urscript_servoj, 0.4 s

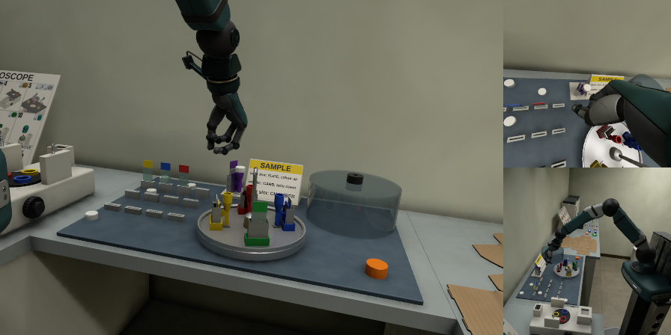R joints 31 41 92 28 32, 586 -282 140, -2 38 -92, 50 -79 -34, 0, tips 39 51 119, 19 31 91, 5 45 116. Torso joints 728. Base. Camera -186 -270 313, 96 -12 -26, -10 -99 7
servoj([0.5444, 0.7196, 1.5981, 0.4825, 0.5526])
rq_move(255)
set_thumb([0.039, 0.051, 0.119])
set_index([0.019, 0.031, 0.091])
set_middle([0.005, 0.045, 0.116])
set_torso([0.728])
set_base([0.000, 0.000, 0.0000])

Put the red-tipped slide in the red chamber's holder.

servoj([0.4861, 0.8364, 1.3719, 0.7817, 1.0690])
set_thumb([0.037, 0.050, 0.119])
set_index([0.019, 0.030, 0.082])
set_base([0.000, 0.000, 0.0001])
